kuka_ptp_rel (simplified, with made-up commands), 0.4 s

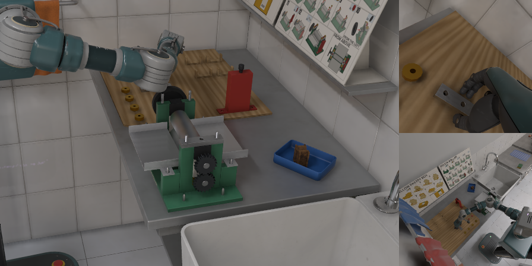R joints 73 5 -91 70 92 -49 -30, 520 212 873, 0 0 -100, 2 100 0, 37, tips 15 21 125, 23 73 126, 6 73 126, -10 41 66, -21 39 59. Torso joints 720. Base. Camera -19 -1477 1739, 33 79 -51, 93 -36 6

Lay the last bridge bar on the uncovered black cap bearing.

PTP_REL {A1 -0.16, A2 -0.15, A3 0.03, A4 -0.37, A5 0.06, A6 0.01, A7 -0.29}
GRIP(26.3)
SET_thumb({thumb_x -0.7, thumb_y 6.6, thumb_z 0.0})
SET_index({index_x 0.0, index_y -5.3, index_z 0.1})
SET_middle({middle_x 0.0, middle_y -6.1, middle_z 0.0})
